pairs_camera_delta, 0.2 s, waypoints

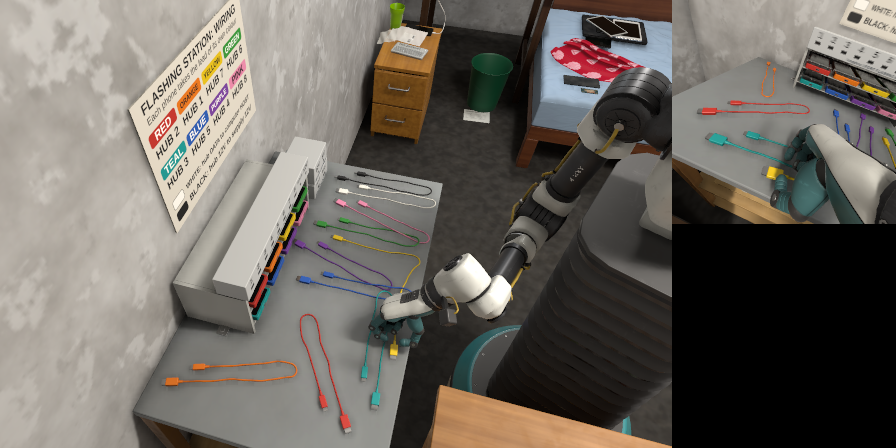R 120 252 1033, -10 86 50, -96 -21 18, 11, tips 17 28 107, 17 65 108, 7 44 74, -10 40 66, -21 39 58. Base. Camera 1768, 0 -65 -76

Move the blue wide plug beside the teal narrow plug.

position x=-39 y=-36 z=+17 rotation rx=+0.2 ry=+15.3 rz=+17.8 grip=+1 thumb thumb_x=+0 thumb_y=+1 thumb_z=+0 index index_x=+0 index_y=+0 index_z=+0 middle middle_x=+0 middle_y=+0 middle_z=+0 ring ring_x=+0 ring_y=+1 ring_z=+0 little little_x=+1 little_y=+0 little_z=+0 | base forward=+0 left=+0 turn_left=+0.1
